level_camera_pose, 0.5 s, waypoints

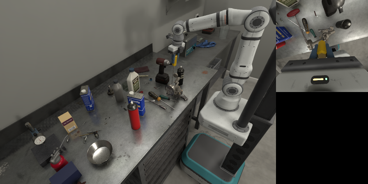R 207 538 958, -4 100 5, 80 0 60, 25. Base. Camera 853, -6 64 77, 100 10 0
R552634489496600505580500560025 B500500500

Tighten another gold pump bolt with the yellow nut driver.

R551635490496600505583500556015
